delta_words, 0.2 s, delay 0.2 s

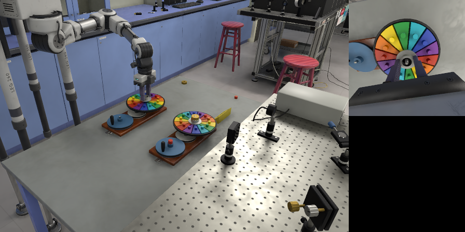R -125 602 1171, -1 100 0, 54 0 84, 33. Base. Camera 693, 1 52 85, 100 -2 0

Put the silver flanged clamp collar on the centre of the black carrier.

R down 9 tipaway 0 open 15 B500500500
